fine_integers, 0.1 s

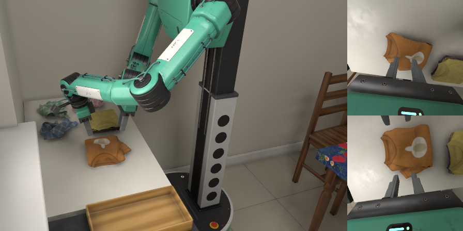R 385 111 915, 21 -1 -98, 1 -100 1, 30. L 515 106 912, -21 1 -98, 0 -100 -1, 31. Base. Camera 680 1265 1633, -36 -79 -49, -92 38 7
38529,11098,91477,31107,114,3261,3015,51473,10586,91217,-31120,18,3381,3053,0,0,0

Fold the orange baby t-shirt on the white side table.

38909,14162,88582,31129,120,3287,3015,51985,13716,88168,-31134,18,3381,3053,0,-10,-2
